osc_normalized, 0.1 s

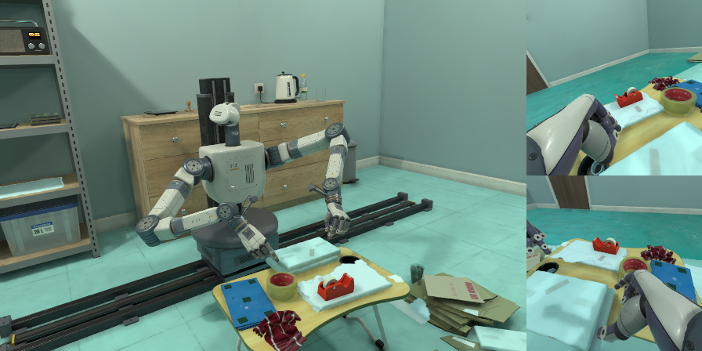R 549 -116 353, 1 57 -82, 99 -11 -7, 53, tips 15 0 125, 15 93 125, 6 44 75, -10 40 66, -22 40 59. L 640 94 390, 16 -47 -87, -95 16 -26, 0, tips 21 -44 80, 18 -48 125, 6 -44 74, -10 -40 66, -22 -39 60. Base. Camera 1567 -719 978, -83 48 -27, 51 86 -5

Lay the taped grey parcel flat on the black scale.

[0.000, 0.000, 0.000, 0.000, 0.000, 0.000, -0.10, 0.000, 0.000, 0.000, 0.000, 0.000, 0.000, 0.000, 0.000, 0.000, 0.000, 0.000, 0.000, 0.000, 0.000, 0.000, -0.069, 0.090, 0.006, -0.036, 0.079, 0.054, 0.99, 0.000, 0.000, 0.000, 0.000, 0.000, 0.000, 0.000, 0.000, 0.000, 0.000, 0.000, 0.000, 0.000, 0.000, 0.000, 0.000, 0.000, 0.000]
